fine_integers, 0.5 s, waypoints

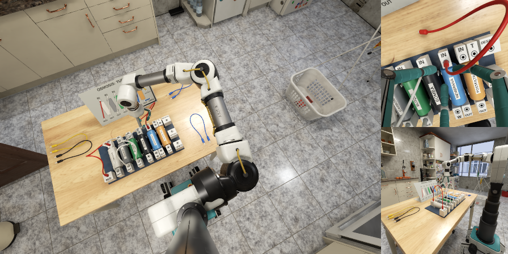R 531 47 166, 0 0 -100, -75 -67 0, 34, tips 0 -23 199, 20 12 199, -20 12 199. Base. Camera 47 -29 1122, 32 -16 -93, -44 -90 0
53117,4734,16577,28647,-12836,98,3366,0,-2289,19943,2008,1159,19941,-2044,1182,19934,0,0,0

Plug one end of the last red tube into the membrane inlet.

54213,5361,23412,28635,-12825,67,2397,0,-2054,20012,1812,1046,20034,-1816,1039,20007,-4,7,0
